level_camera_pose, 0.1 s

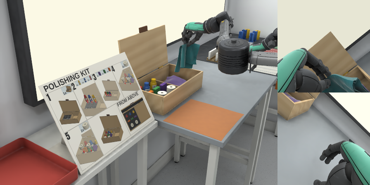R 556 548 1509, -12 99 8, -85 -15 50, 45, tips 14 17 124, 24 77 125, 6 77 125, -10 41 66, -21 39 59. L 225 392 1398, -34 89 31, 65 46 -61, 0, tips 14 -36 124, 24 -51 125, 6 -50 125, -10 -43 56, -22 -42 51. Base. Camera 1439, 0 42 91, 100 0 0
R639637627488599508415485550045t500500500i500500500m500500500r500500500l500500500 L556598600466589531565546439000t500500500i500500500m500500500r500500500l500500500 B500500500

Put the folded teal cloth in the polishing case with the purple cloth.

L552599602461586532566551444000t502480493i497508496m499508496
